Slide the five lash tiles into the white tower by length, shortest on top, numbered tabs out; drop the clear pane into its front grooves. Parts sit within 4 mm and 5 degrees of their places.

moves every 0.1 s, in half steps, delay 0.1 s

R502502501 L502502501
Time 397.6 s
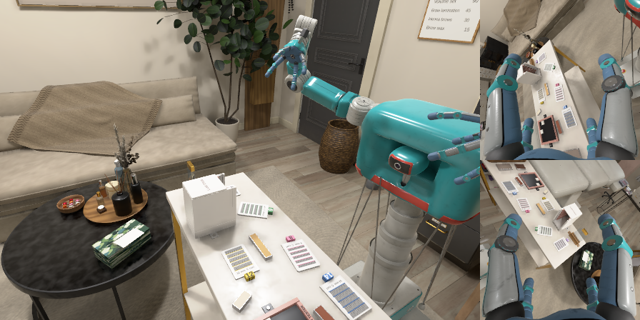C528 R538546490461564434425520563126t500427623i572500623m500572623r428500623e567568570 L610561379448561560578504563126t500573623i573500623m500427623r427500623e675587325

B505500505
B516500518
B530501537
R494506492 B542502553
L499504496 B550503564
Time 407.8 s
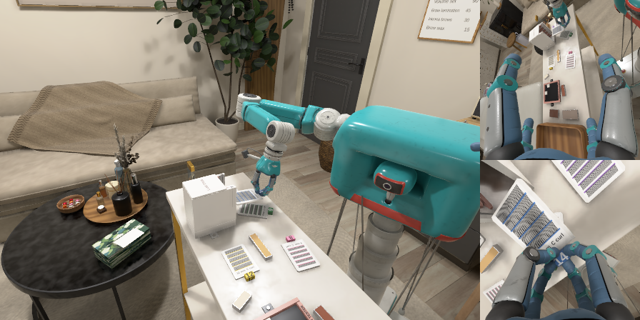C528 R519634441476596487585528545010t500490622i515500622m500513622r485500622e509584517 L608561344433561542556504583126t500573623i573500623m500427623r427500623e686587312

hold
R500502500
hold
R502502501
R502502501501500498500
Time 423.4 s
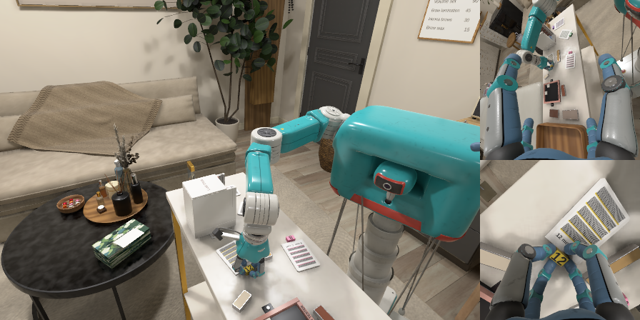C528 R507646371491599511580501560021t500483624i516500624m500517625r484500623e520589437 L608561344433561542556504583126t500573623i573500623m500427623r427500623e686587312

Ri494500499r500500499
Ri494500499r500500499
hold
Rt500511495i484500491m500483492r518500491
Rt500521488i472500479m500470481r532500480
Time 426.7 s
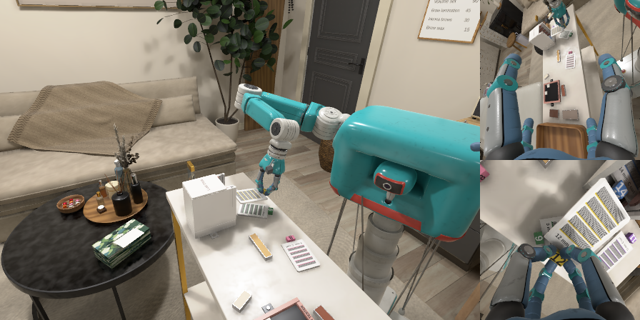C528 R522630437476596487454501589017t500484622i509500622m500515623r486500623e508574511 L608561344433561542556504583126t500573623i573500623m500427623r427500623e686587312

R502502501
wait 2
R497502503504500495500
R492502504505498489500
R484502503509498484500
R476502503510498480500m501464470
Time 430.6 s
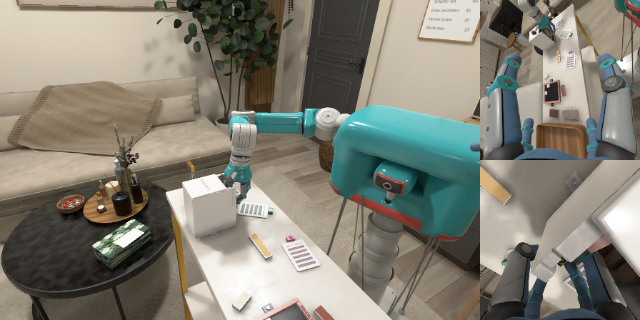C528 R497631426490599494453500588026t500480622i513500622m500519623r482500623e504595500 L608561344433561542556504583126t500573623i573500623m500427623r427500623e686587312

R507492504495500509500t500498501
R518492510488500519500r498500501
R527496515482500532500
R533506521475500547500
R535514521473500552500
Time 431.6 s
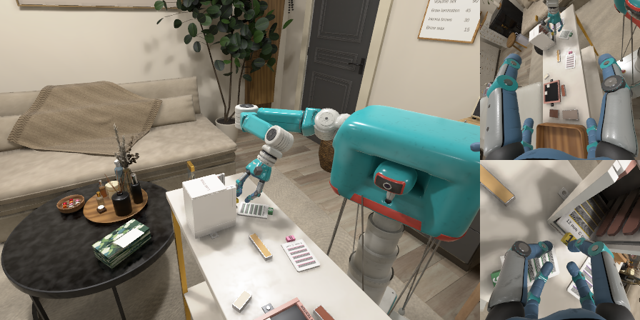C528 R505631430450582472452501588034t500477623i524500623m500524623r476500623e507594513 L607561344433561542556504583126t500573623i573500623m500427623r427500623e686587312

R505510504496500507500
R507508498496498507500e501518498
R517500474496486513500e501590469
R518496468495484515500e518670447
R504508501496500507500e558708449
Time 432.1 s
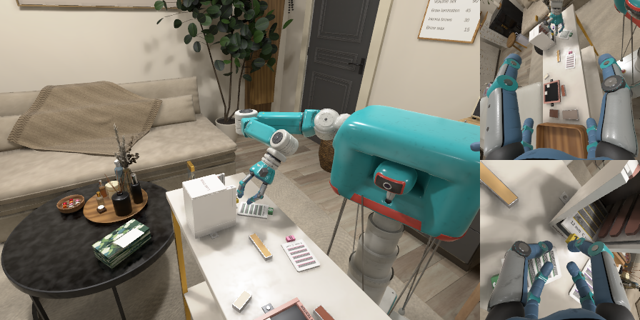C528 R508632426444575465446500584034t500477623i524500623m500524623r476500623e509614508 L608561344433561542556504583126t500573623i573500623m500427623r427500623e686587312

R489524536499516497500e575672469
R482528530501514496500
R477520501e506506508
R467508484e483472507
R464502481e475462505
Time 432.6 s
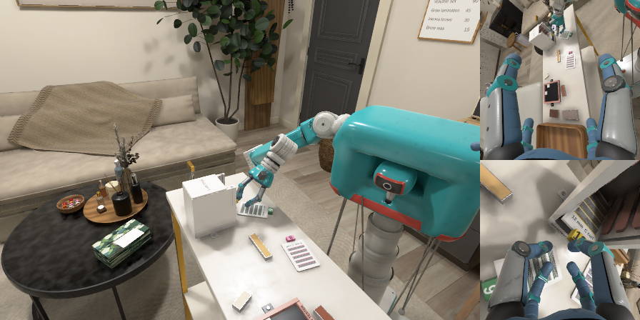C528 R504636430442575468452501588034t500477623i524500623m500524623r476500623e519636506 L608561344433561542556504583126t500573623i573500623m500427623r427500623e686587312

R468502482e475460505
R475502486e482464505
R483500493e486470504
R493500496498500499500e491480503
hold
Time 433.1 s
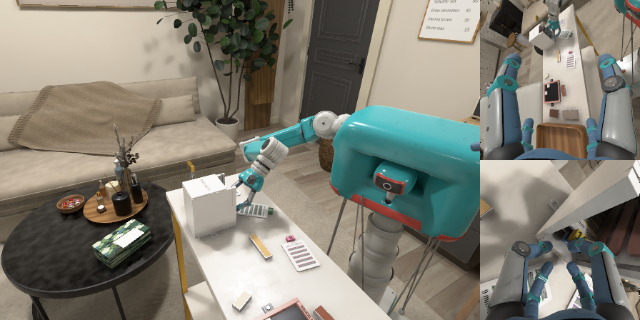C528 R497636426442575468452500588034t500477623i523500623m500524623r476500623e514627507 L608561344433561542556504583126t500573623i573500623m500427623r427500623e686587312

Ri502500501
hold
Ri504500502
hold
R496502499e496488501
Ri505500502e493484502
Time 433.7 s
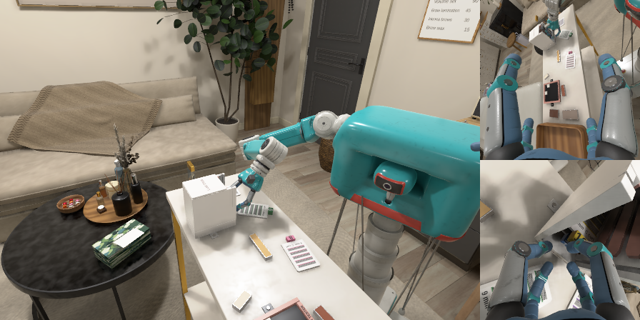C528 R496636425442575467452501588034t500477623i522500623m500524623r476500623e514626507 L608561344433561542556504583126t500573623i573500623m500427623r427500623e686587312

hold
Ri507500502
Ri507500502
Ri508500502
R502502501t500502500i501500501m500498500r503500499
R511496505t500506498i493500498m500491497r510500497e495484503
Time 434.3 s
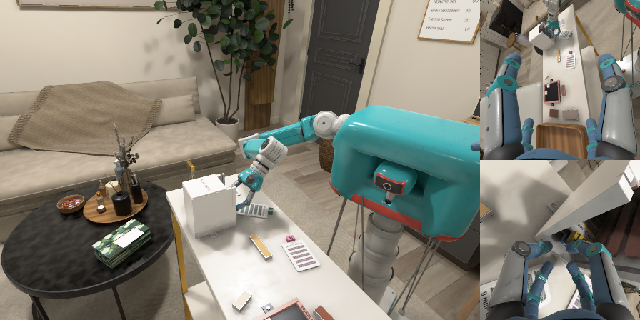C528 R496636425442574467452501588033t500477623i522500623m500523623r476500623e513624508 L608561344433561542556504583126t500573623i573500623m500427623r427500623e686587312

R521490515501496498500t500511495i484500493m500484493r517500492e493472517
R531486522500488494500t500512495i481500491m500482492r518500492e494460532
R528490532501474490500t500497502i505500502m500505502r495500502e506460561
R514496544504452487500e528456599
R501498557510438486500e540446613
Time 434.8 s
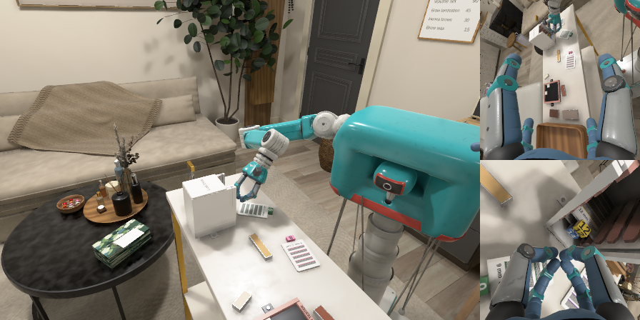C528 R502633432455579458436504576020t500482622i515500621m500516621r485500621e515615522 L608561343433561542556504583126t500573623i573500623m500427623r427500623e686587312

R490498566519432491500e543442599
R477498568526434498500m500502501
R463498566534438500500
R451502556542440500500
R444506539544442499500
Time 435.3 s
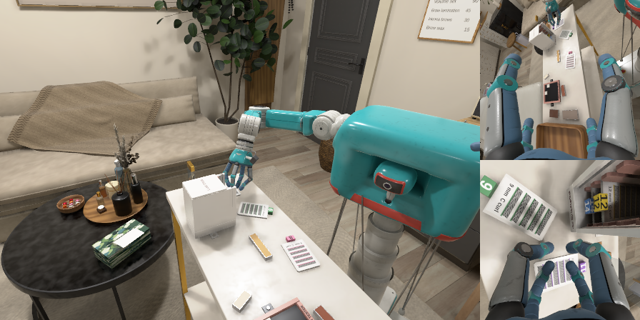C528 R494633450483592463404493527029t500479623i521500623m500521623r479500623e521599538 L608561344433561542556504583126t500573623i573500623m500427623r427500623e686587312

R442510524545442497500e460476446
R441514513541440496500
R448520505537440495500
R456522499531446495500
R468518494520458496500
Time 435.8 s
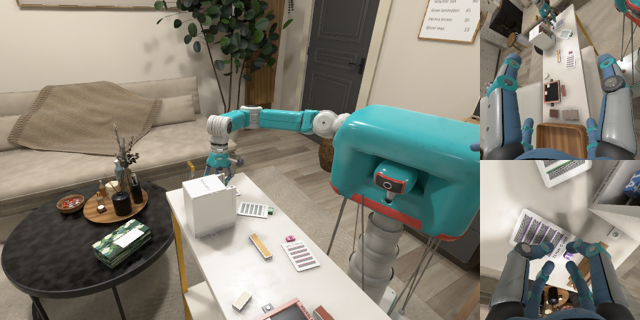C528 R480637454499600494404497471029t500479623i521500623m500521623r479500623e511599521 L608561344433561542556504583126t500573623i573500623m500427623r427500623e686587312

R480514496511472497500
R490510499506484500500
R496506499
hold
hold
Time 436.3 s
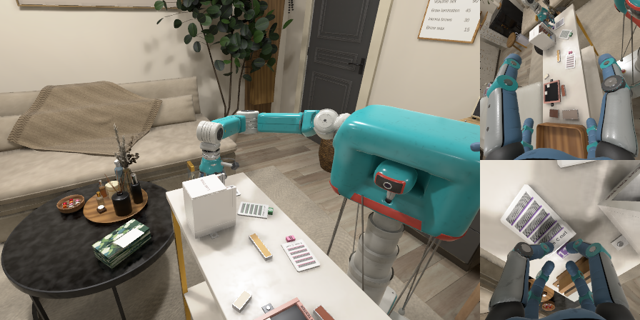C528 R477639453500600500410500457029t500479623i521500623m500521623r479500623e509600516 L608561344433561542556504583126t500573623i573500623m500427623r427500623e686587312

hold
R496506499
R492510498
R494520498498498499500
R498528499
R500528500
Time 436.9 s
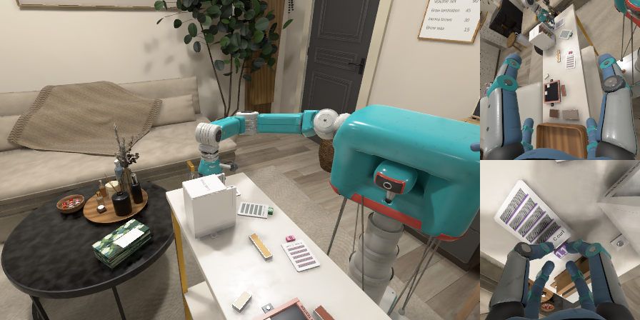C528 R475641452500600500410500457029t500479623i521500623m500521623r479500623e509601515 L608561344433561542556504583126t500573623i573500623m500427623r427500623e686587312

R500520500
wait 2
Rt500499500
hold
Rt500504500i496500500m500496500r503500500
Ri495500500r504500500
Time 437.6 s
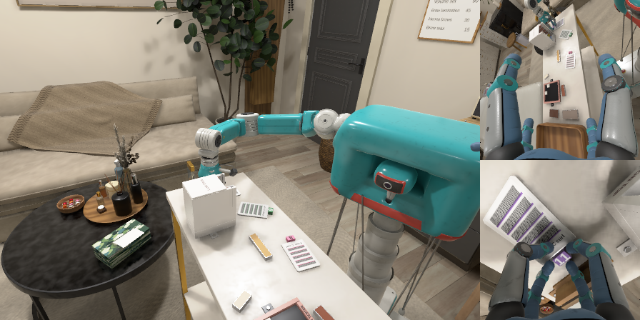C528 R475645452500600499410500457029t500479623i521500623m500521623r479500623e509603515 L608561344433561542556504583126t500573623i573500623m500427623r427500623e686587312

Rt500505500m500495500
Rt500505500i495500500m500495500r504500500
Rt500505500i500500501m500495500r499500500
Rt500504500i501500500m500500499
Rt500505500i500500499m500501499r499500500
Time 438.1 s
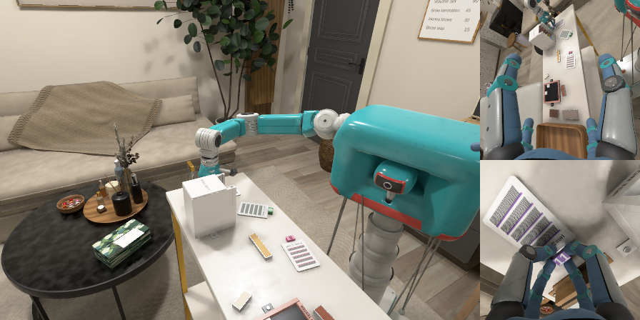C528 R475645452500600499410500457017t500486623i517500624m500517624r482500623e509603515 L608561344433561542556504583126t500573623i573500623m500427623r427500623e686587312

R501504503t500504500
Rt500504500
Rt500504500
Rt500508495i485500493m500485493r515500493
Rt500518487i471500481m500472482r529500482
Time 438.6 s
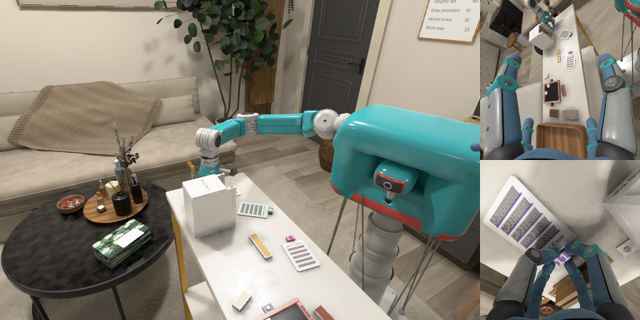C528 R475645452500600499410500457014t500491623i518500623m500518623r481500623e509603516 L608561344433561542556504583126t500573623i573500623m500427623r427500623e686587312

Rt500525479i463500470m500463471r537500471
R506496502500502500500t500523481i465500472r535500473
R511484505m500465473r534500474
R520468508500508500500
R530456511500516500500e502462520
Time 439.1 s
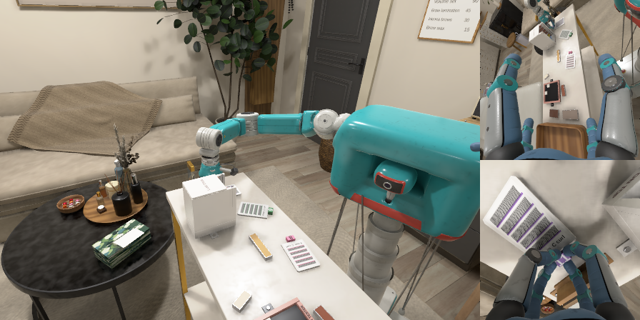C528 R477643453500600499409500458009t500493621i515500622m500516622r484500622e510601517 L608561344433561542556504583126t500573623i573500623m500427623r427500623e686587312

R543446511501534498500e506444527
R553442510501552498500e509446526
R552450508501564498500e509460519
R547466504501570496500
R539478502499574496500
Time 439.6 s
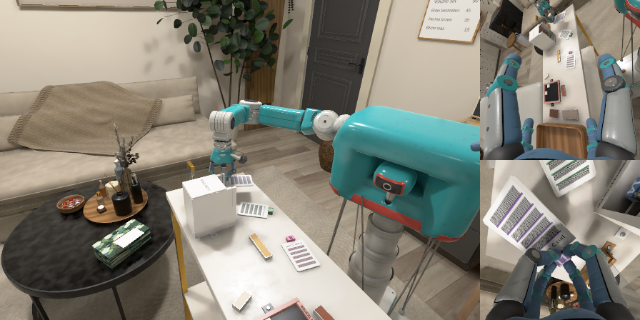C528 R489629455501600499400501500009t500493621i515500622m500516622r484500622e511590523 L608561344433561542556504583126t500573623i573500623m500427623r427500623e686587312

R535488501499576496500
R533492502497576495500
R530496505497576497500
R529500507497576497500
R529502507497576495500
